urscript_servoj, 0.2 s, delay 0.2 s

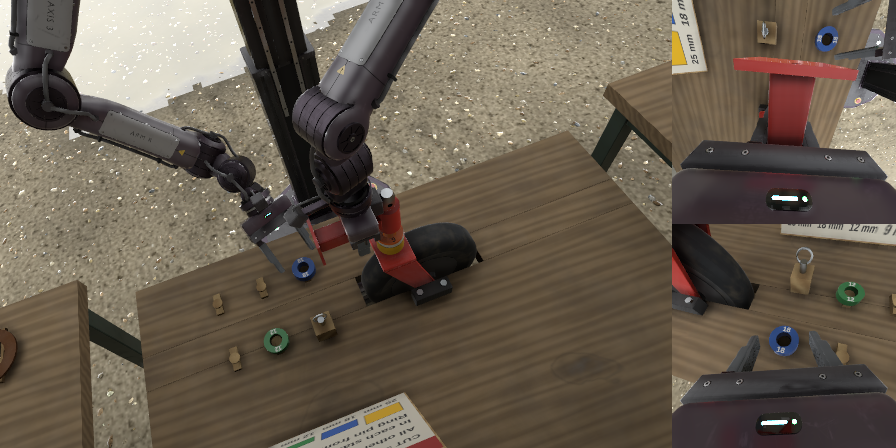R joints 23 41 -106 83 41 -28 -117, 365 -154 779, 70 21 -68, 28 -96 0, 70. L joints 82 -5 -122 64 -59 5 70, 477 -38 930, 1 2 -100, -100 6 -1, 30. Torso joints 910. Base. Camera 858 -140 1614, -53 10 -84, 38 92 -13
servoj([0.3942, 0.7168, -1.8570, 1.4437, 0.7196, -0.4800, -2.0365]) # right
rq_move(92) # right
servoj([1.4375, -0.0959, -2.1280, 1.1241, -1.0359, 0.0854, 1.2282]) # left
rq_move(186) # left
set_torso([0.910])
set_base([0.000, 0.000, 0.0000])

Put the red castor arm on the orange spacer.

servoj([0.3945, 0.7171, -1.8567, 1.4435, 0.7186, -0.4796, -2.0359]) # right
servoj([1.4136, -0.1101, -2.1420, 1.0871, -1.0224, 0.0863, 1.2069]) # left
rq_move(197) # left
set_base([0.000, 0.000, 0.0001])
